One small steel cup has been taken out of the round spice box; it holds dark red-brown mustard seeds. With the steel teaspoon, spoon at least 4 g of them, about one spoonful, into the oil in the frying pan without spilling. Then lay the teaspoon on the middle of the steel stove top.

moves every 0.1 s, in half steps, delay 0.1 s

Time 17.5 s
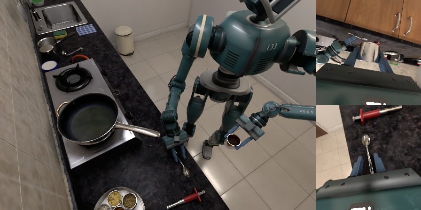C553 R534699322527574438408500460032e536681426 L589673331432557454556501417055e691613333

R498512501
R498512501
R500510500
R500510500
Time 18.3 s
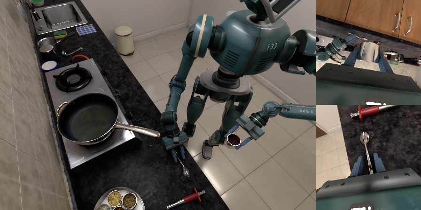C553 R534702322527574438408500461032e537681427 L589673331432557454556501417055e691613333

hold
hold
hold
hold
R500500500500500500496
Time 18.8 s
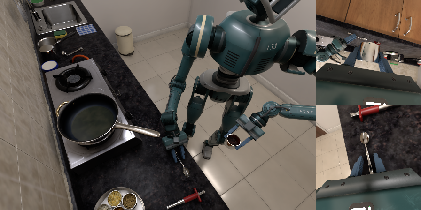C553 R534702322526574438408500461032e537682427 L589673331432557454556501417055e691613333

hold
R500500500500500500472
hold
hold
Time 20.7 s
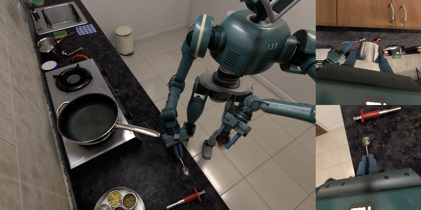C553 R533693325528576441410500457006e534680425 L575672331448562441553468421055e661608327

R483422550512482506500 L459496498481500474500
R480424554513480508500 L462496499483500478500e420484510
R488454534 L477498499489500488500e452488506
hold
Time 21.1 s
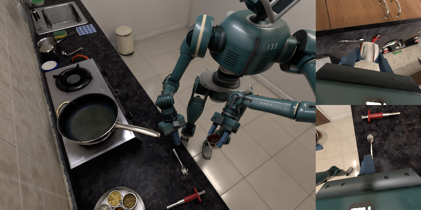C553 R530679335530581450415499447000e525678423 L568672330458561433547452426055e646605328

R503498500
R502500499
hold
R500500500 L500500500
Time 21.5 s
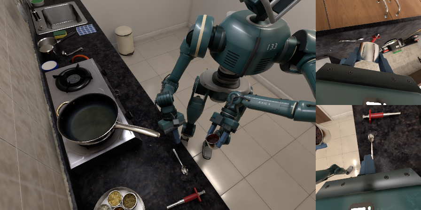C553 R530679335530581450415499447000e525678423 L568672330458561433547452426055e646605328

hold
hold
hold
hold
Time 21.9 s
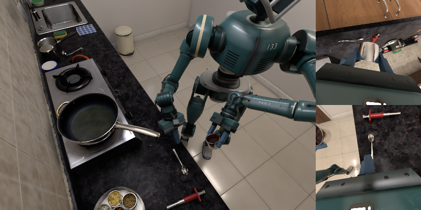C553 R530679335530581450415499447000e525678422 L568672330457561433547452426055e646605328

hold
R500508497500502500534
R502520493497504500500
R504536485496506498500
R505546476495508496500
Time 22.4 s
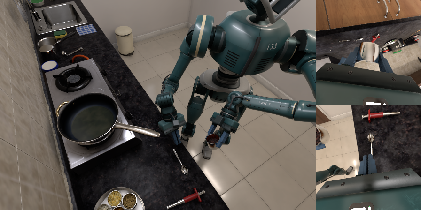C553 R530681333530580448414499449013e527679424 L568672330457561433547452426055e646605328

R506554471494510495500
R507556470491510494500
R507550472492510496500
R506542478493508498500
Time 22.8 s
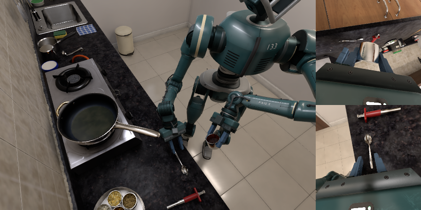C553 R532693327529577443411500455034e533681426 L568672330457561433547452426055e646605328

R502528486496506498500
R501516494496504498500
R500506497
hold
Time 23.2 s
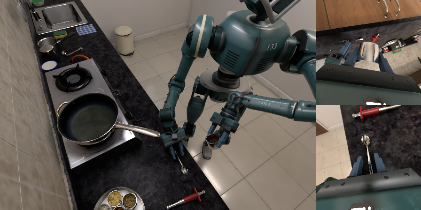C553 R532698325528574439409500458034e536681427 L568672330457561433547452426055e646605328

R500500500
hold
R500500500500500500497
R500504500
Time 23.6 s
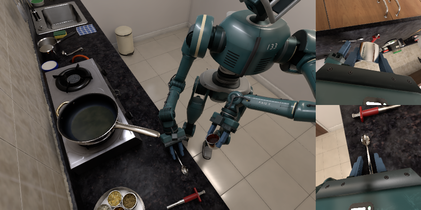C553 R532698325528574439409500458031e536681427 L568672330457561433547452426055e646605328

R500508500
R500512500502502499500
R502512499
R502512499
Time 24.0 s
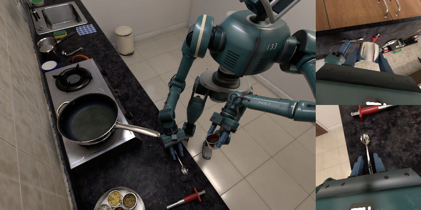C553 R532700325528574439409501459031e537681428 L568672330457561433547452426055e646605328

R500510500
R498510501501500502500
R500512500
R500514500
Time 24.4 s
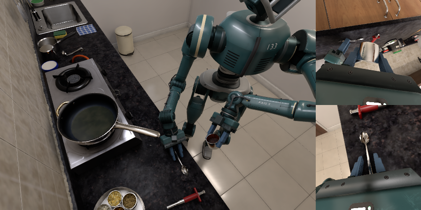C553 R532702325527575439409500459031e537681428 L568672330457561433547452426055e646605328

R500500500
hold
hold
hold
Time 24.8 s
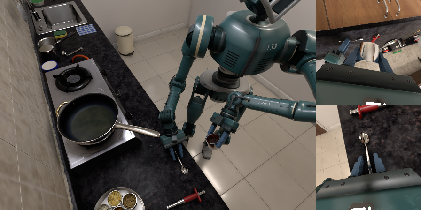C553 R532702324527575439409500459031e537682428 L568672330457561433547452426055e646605328

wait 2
R500500500500500500497
hold
R500500500500500500470
hold
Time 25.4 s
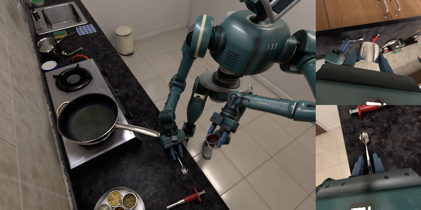C553 R532702325527575439409500459024e537682428 L568672330457561433547452426055e646605328

hold
hold
hold
hold
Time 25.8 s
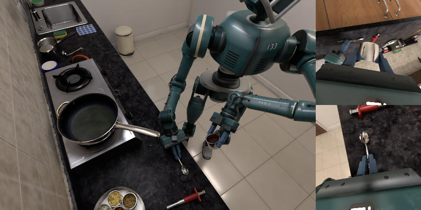C553 R532702325527575439409500459006e537682428 L568672330457561433547452426055e646605328

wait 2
R500494500
R501486502
R499472506500498500500
R496460511501496502500
R492442523505492504500
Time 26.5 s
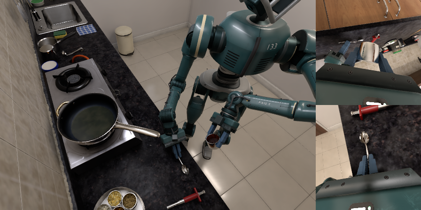C553 R532698325528575440409500458006e536681427 L568672330457561433547452426055e646605328

R489430536508486504500
R486420548512482506500 L496500501499500498500
R483416555513478508500 L490498500496500495500
R482412560516476511500e428472474 L483498500492500489500
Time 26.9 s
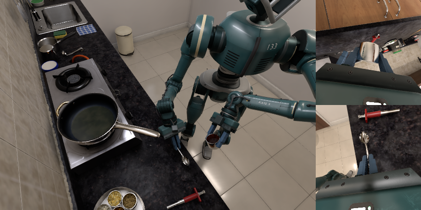C553 R530682334530580448414499449006e527679424 L567672330458561433547451426055e645605329

R481414561516474511500e403456480 L474498499486500485500
R481416561517472512500e383436487 L467498499484498482500
R483420558517470512500e381422491 L462496499482498479500
R492436546516474511500e406426487 L457496499479500475500
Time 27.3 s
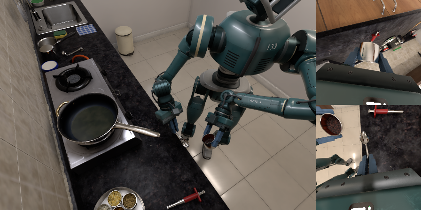C553 R526664346531588463425498434006e505667421 L562671330466559427541439432055e633604332

R503454530514478509500e435440483 L457496499479500475500
R514478509510484507500e465460479 L464496499483500480500e450512527
R521496495506488505500e480474480 L470496500488500484500e467524519
R524508485502492503500e486482485 L480498500492500489500e478520514
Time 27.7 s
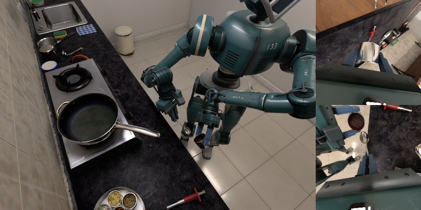C553 R527657351529593475435500424006e495657417 L553671330475553419530425441055e621606338

R521514482501496502500e486482491 L487498500492500493500e483508510
R516512485500498500500e488484497
R511508492e492488499
R505504496e496494501 L500498500
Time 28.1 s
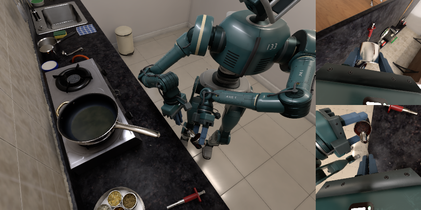C553 R531659348528593477438500422006e493654415 L551670330478551417526421444055e619607339

R502502499500500500500
hold
L500500500
hold
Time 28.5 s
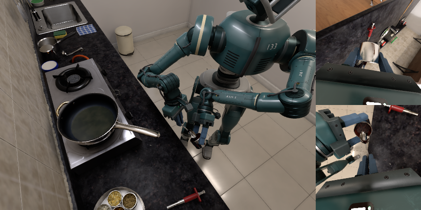C553 R532659348528593477438500422006e492654415 L551670330477551417526421444055e619607339

hold
hold
R503502500495502506500e488488511 L500500500498500497500e498508501
R504508502488502514500e478480521 L500500500495500494500e497514502
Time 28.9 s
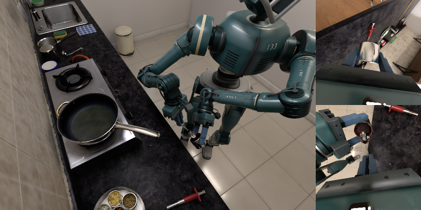C553 R532659348528593477438499422006e492653416 L551670330477551417526421444055e619608339

R506512501481498519500e482484523 L500498500492500489500e492516506
R506516498481492521500 L500498500490500487500
R507518492484490519500 L500500500489500488500
R512518489488492514500 L502500499489500488500
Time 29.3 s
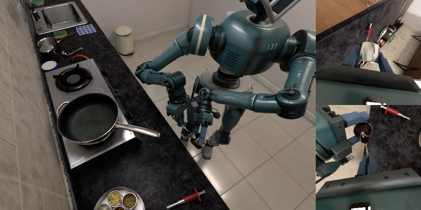C553 R533662348516593466441481421006e489651420 L551670330481548414520416449055e617610341

R518516487493494508500 L502500499492500489500
R519514486496498501500 L500500500494500492500
R513514488494500492500
R508516494489500486500e512520533
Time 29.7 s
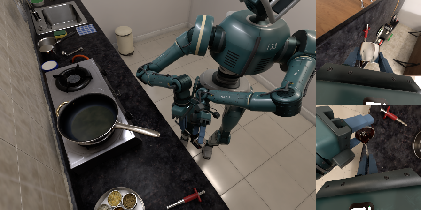C553 R536666345513591462445475421006e491654419 L551670329485544412514412454055e615610343

R503516498486500481500e510524557
R503518500481500477500
R500518500478500474500
R498516501478500474500
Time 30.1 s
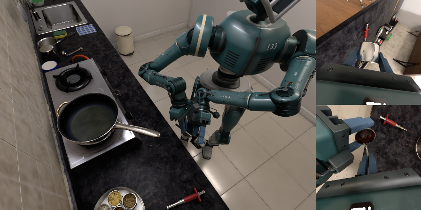C553 R537669344527583452441474423006e493658433 L551670329485544412514412454055e615610343

R500516500480500473500
R503516498480500473500
R506514495478502474500
R506512495479502475500
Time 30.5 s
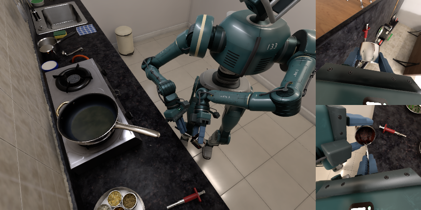C553 R537673344542568440436475427006e498661447 L551670329485544412514412454055e615610343

R506510495479500475500
R505508494481500477500
R505504494485500479500 L500500500501500502500
R506500495488500484500
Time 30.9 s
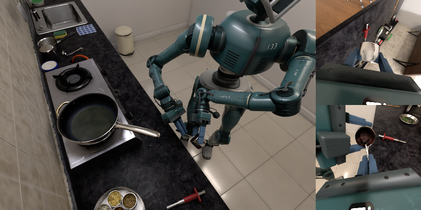C553 R539675343552551431432476431006e505664454 L551670329485544412514412454055e615610343

R502494499496500495500 L500500500504500505500
R494488505504502505500 L500500500506500508500
R486480511510500513500 L500500500509498508500
R482478516516500518500 L500500500510500510500
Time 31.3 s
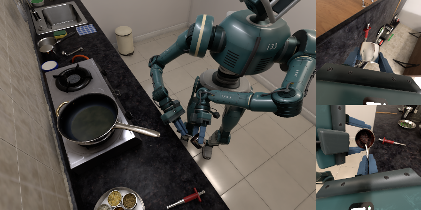C553 R538673343553549430431477432006e503663454 L551670329483546413518415451055e617610341

R479474518518500521500 L498500501508500511500
R476472518517500522500 L500500500508500511500
R472474523513498518500 L500500500507500510500
R471478524508500511500 L500500500505500506500
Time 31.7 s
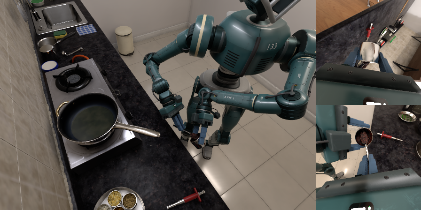C553 R533667347544564437435475429006e494655452 L551670329479550416524420446055e620611339

R475486521506500505500 L500500500502500503500
R481490514504500505500
R489496508
hold
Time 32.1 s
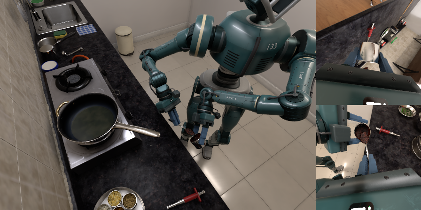C553 R529664351541569440436474428006e492652454 L551670329478551417526421444055e620611339

hold
hold
hold
R504502495504500502500 L501498502496498501500
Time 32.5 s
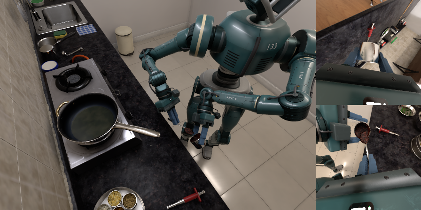C553 R529664351541569440436474428006e492652454 L551670329478551417526421444055e620611339

R508506491509500508500 L501498502493496500500
R513508488514500515500 L500500500490496500500
R515508486517500520500 L500500500489496498500
R514500489519500523500 L500498500490496497500
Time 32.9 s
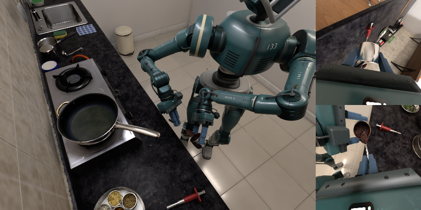C553 R531666349535576445438475426006e488650444 L551670330480547414527418449055e618612341

R511492492520500527500 L500498500494498495500
R510490493520498527500 L502500499496500495500
R510490490522498526500 L500500500496500495500
R515492486522500526500 L500500500496500495500
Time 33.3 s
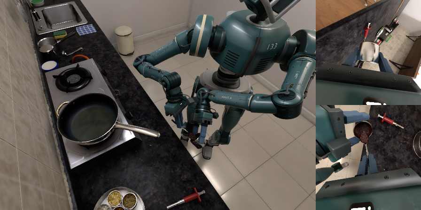C553 R533665347520588458443475422006e487649425 L551670330482543412525415453055e616612342

R520494483519500526500 L500500500495500494500
R521498485514500519500
R518502487508500511500
R511508492499500498500 L500498500499500498500
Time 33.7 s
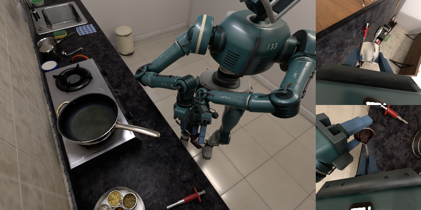C553 R537664344505595469447476419006e492650409 L551670329484542411522413456055e615612342

R505512496492500489500
R498516501485500479500
R498518504478500474500
R498518504477500472500
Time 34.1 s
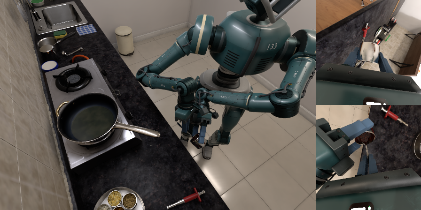C553 R538667343514592462444476421006e490652420 L551670329484541410522413456055e615612343

R498516501477500472500
R500518500480500473500e492494580
R500518500480500473500
R503514498477500472500
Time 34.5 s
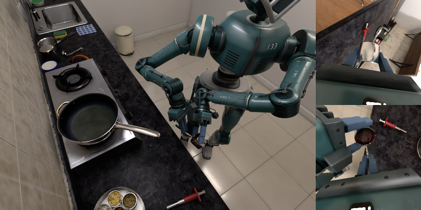C553 R537670344531580449439475424006e488651437 L551670329484541410522413456055e615612343

R505512496477500472500
R506510495478500474500
R507510492479502475500
R507506492481502477500 L500502500501500502500
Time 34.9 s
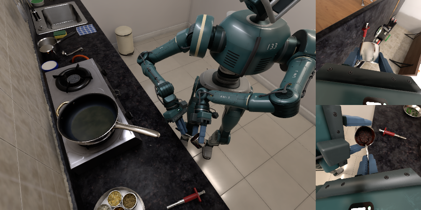C553 R538673343546563437435476428006e492653449 L551670330484541410522413456055e615612343

R505502496483500480500 L500500500504500505500
R500496500 L500500500505500506500
R494490505500500500500 L500500500505500506500
R489484508508500507500 L500500500505500506500
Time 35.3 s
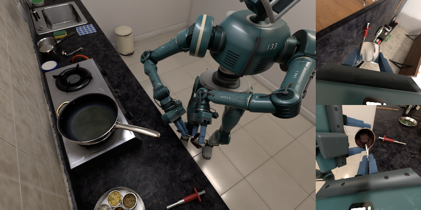C553 R539673342552551432432476431006e493654453 L551670330483543411525415454055e616612342

R482480513512500513500 L500500500505500506500
R478476517512500516500 L500500500505500506500
R475474521512500516500 L500500500505500506500
R474478522511500514500 L500500500505500506500
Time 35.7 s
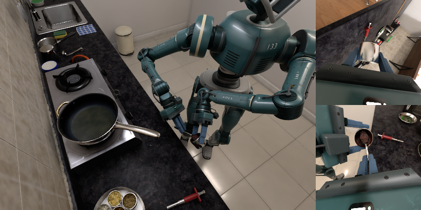C553 R535669345546561436434475429006e488647452 L551670330481545413529418451055e618612340

R472480523510500510500
R474486522506500505500 L500500500501500502500
R478490517502500503500 L500500503501500502500
R489494508501500502500
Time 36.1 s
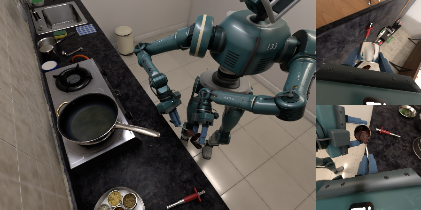C553 R529665350542568440436476428006e485641455 L551670330480546414531420449055e619613340

R497498502 L500500500
hold
hold
hold
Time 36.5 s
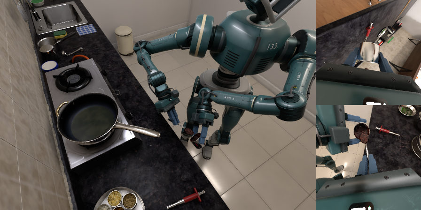C553 R528664351542568440436476427006e485640455 L551670330479547414531420449055e619613340

hold
hold
R495498504
R490496507
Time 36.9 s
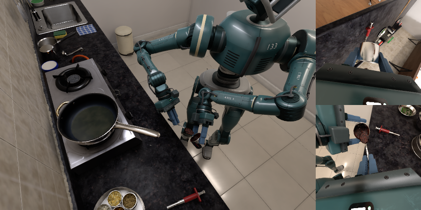C553 R528664351542568440436475428006e485640455 L551670330479547414531420449055e619613340

R481492514500502500500
R469486518500504500500
R452478523500506500500
R435468523500508500500
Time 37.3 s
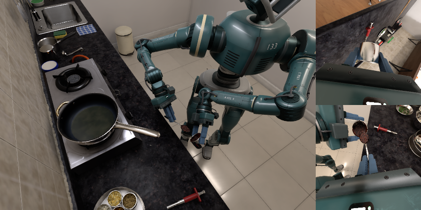C553 R522661355540568439434475429006e487640461 L551670330479547414531420449055e619613340

R422460523500510500500
R413454520501510502500
R406452517501512502500
R402452515500512500500
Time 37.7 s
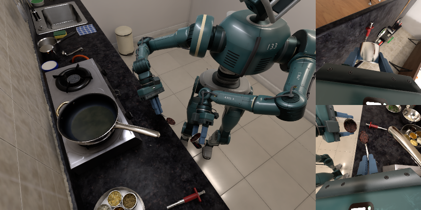C553 R504652359535568436429475434006e489641465 L551670330479547414531420449055e619613340

R400458517500512500500
R399466515500512500500
R398476516500514500500
R395486516500512500500
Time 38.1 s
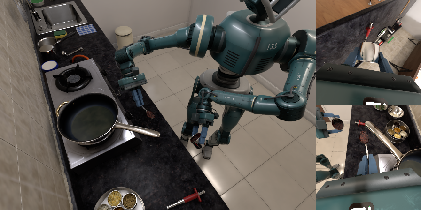C553 R483644362530568433423476441006e488640464 L551670330479547414531420449055e619613340

R393492517500512503500
R392496515500512503500e484478492
R393498517501512502500
R393498517501512502500
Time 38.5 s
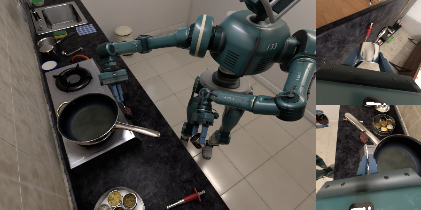C553 R460643366524568431419475447006e485636462 L551670330479547414531420449055e619613340

R392498515501512502500
R396498515504510502500
R408496513510508507500
R417494512516508511500
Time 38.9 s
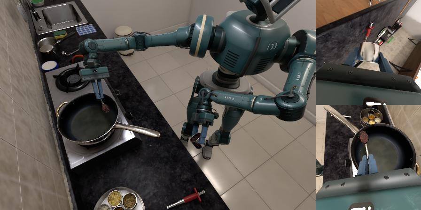C553 R438642369518571432416475452006e480628456 L551670330479547414531420449055e619613340

R439492508521506515500
R459492505525502517500
R480492500530500517500
R493492498531500519500
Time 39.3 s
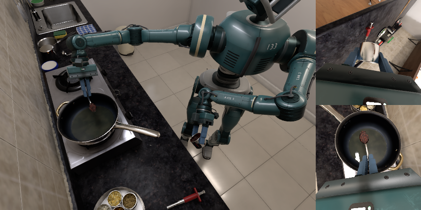C553 R429641370508583445418474449006e476615452 L551670330479547414531420449055e619613340

R500490497531500519500
R502490496533500521500
R504490492534500519500
R506492491534500519500
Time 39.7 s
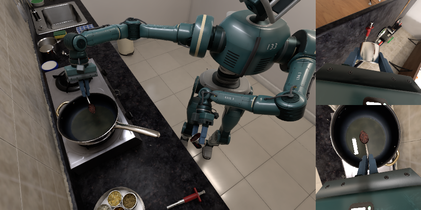C553 R429639369495594467421476444006e474605447 L551670330479547414531420449055e619613340

R506494491533500521500
R506494491531500519500
R506494491533500521500
R507494490534500519500e503454450
